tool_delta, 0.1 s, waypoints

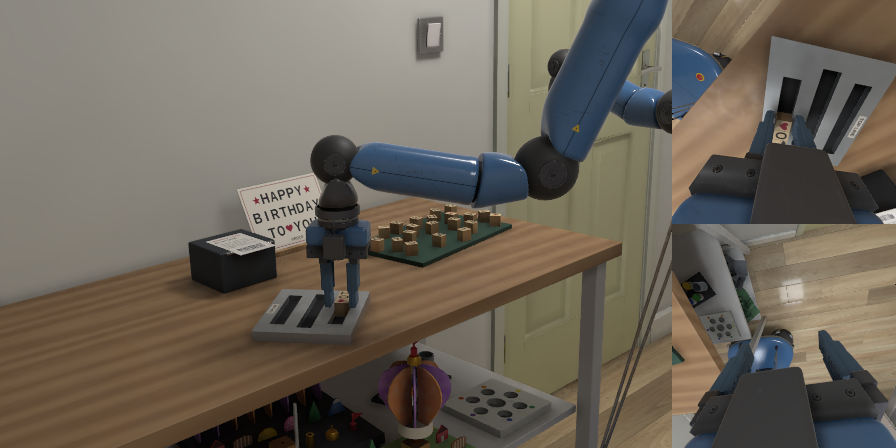R 515 408 1910, 0 100 0, 75 0 66, 94. L -11 468 1228, 0 100 0, -98 0 19, 28. Base. Camera 505, -1 27 96, 100 4 0

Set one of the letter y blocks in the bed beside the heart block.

R500500500 L466496470500500515500 B500500500
